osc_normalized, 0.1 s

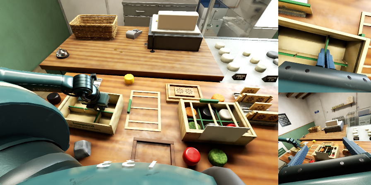R 379 -344 1208, 63 77 -7, 77 -63 -5, 110. L 349 385 898, 29 10 -95, 34 -94 0, 4. Base. Head 30 46. Camera 99 40 1399, 60 35 -72, 50 -87 0

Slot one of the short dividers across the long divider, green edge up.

[0.000, 0.000, 0.000, 0.000, 0.000, 0.000, -1.00, 0.002, 0.001, -0.006, 0.000, 0.000, 0.000, 1.00, 0.000, 0.000, 0.000, 0.000, 0.000]
